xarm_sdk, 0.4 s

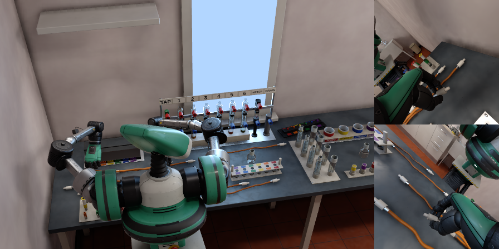R 475 -71 64, 1 -1 -100, -99 -14 0, 10, tips 15 30 125, 25 55 126, 6 56 125, -10 41 57, -21 41 52. L 501 300 68, 0 2 -100, 96 -28 0, 9, tips 15 -33 124, 25 -57 126, 5 -56 125, -10 -41 57, -21 -40 52. Base. Camera -1059 91 1520, 77 -14 -62, -19 -98 -2
right.set_servo_cartesian([475.4, -71.3, 64.1, -179.8, -0.8, -81.8])
right.set_gripper_position(90)
right.move_thumb(14.7, 30.3, 125.1)
right.move_index(24.6, 54.7, 126.2)
right.move_middle(6.0, 56.2, 124.9)
right.move_ring(-10.1, 41.5, 56.7)
right.move_little(-21.4, 40.5, 51.6)
left.set_servo_cartesian([501.3, 300.0, 67.6, -179.8, -1.2, 73.5])
left.set_gripper_position(80)
left.move_thumb(14.7, -32.7, 124.2)
left.move_index(24.5, -57.2, 125.6)
left.move_middle(5.4, -56.2, 124.9)
left.move_ring(-10.2, -41.3, 56.8)
left.move_little(-21.3, -40.0, 51.9)
base.move(0.0, 0.0, 0.0)

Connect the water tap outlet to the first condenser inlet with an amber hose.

right.set_servo_cartesian([479.9, -69.4, 113.6, -177.0, 1.4, -65.3])
right.set_gripper_position(4)
right.move_thumb(18.1, 51.1, 118.1)
right.move_index(21.5, 42.8, 121.2)
right.move_middle(5.9, 50.0, 121.7)
right.move_ring(-10.2, 43.7, 55.6)
right.move_little(-21.6, 42.0, 50.3)
left.set_servo_cartesian([499.4, 291.3, 134.1, -181.4, -3.3, 58.7])
left.set_gripper_position(0)
left.move_thumb(17.2, -55.2, 115.8)
left.move_index(21.8, -45.2, 121.1)
left.move_middle(5.1, -47.2, 120.4)
left.move_ring(-10.2, -43.3, 55.8)
left.move_little(-21.3, -41.0, 50.9)
base.move(0.2, -0.2, 0.0)
